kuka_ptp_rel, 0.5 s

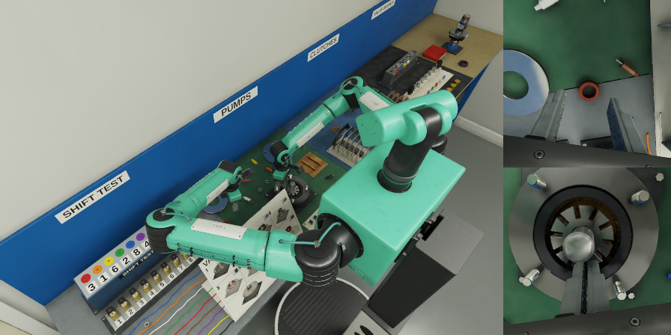R joints 79 29 -116 98 -98 66 -128, 496 -132 70, -14 -6 -99, -35 94 -1, 3. L joints 83 33 -109 101 -101 69 -38, 546 134 140, 0 0 -100, -94 34 0, 45. Torso joints 838. Base. Camera -68 572 1273, 48 -42 -77, -68 -73 -2

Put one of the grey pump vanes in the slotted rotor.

R: PTP_REL {A1 -0.69, A2 2.44, A3 -1.11, A4 4.61, A5 -9.82, A6 -4.60, A7 6.25}
R: GRIP(0.1)
L: PTP_REL {A1 -0.02, A2 -0.01, A3 0.01, A4 -0.07, A5 0.03, A6 -0.01, A7 -0.07}
